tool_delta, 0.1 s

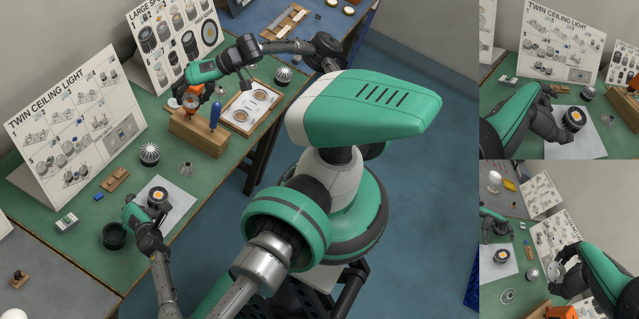R 65 1078 1072, -14 99 5, -97 -13 -18, 44, tips 15 17 124, 24 76 126, 6 77 125, -10 43 56, -22 42 51. L -17 1301 871, 32 58 75, 92 1 -39, 55, tips 15 1 124, 15 -94 125, 6 -44 74, -10 -40 66, -22 -39 59. Base. Camera 1384, 14 77 63, 98 -18 0

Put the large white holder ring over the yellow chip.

R538516533503503472485t501511499i499494499m500494499r500500500l501499501 L500500500500500500501t500500500i500500500m500500500r500500500l500500499
